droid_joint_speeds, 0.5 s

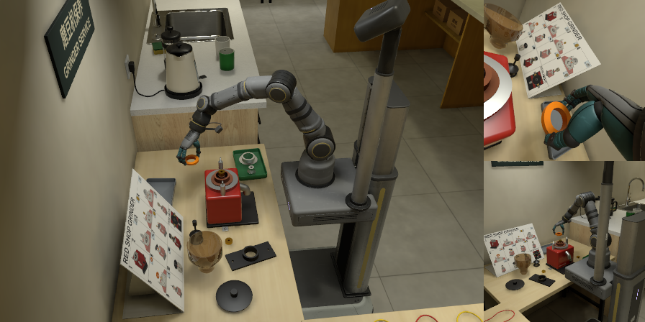R joints 4 26 -22 98 56 50 -92, 528 -84 203, -1 -1 -100, 81 58 -1, 51, tips 13 7 104, 20 70 105, 5 70 105. Torso joints 507. Base. Camera 433 1270 1252, -6 -78 -62, -100 8 -1

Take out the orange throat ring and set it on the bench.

[0.30, 0.66, 0.26, -0.23, 0.28, -0.13, -0.62, 0.55, 0.000, 0.000, 0.000, 0.000, 0.000, 0.000, 0.000, 0.000, 0.000, 0.000, 0.000, 0.000, 0.000]
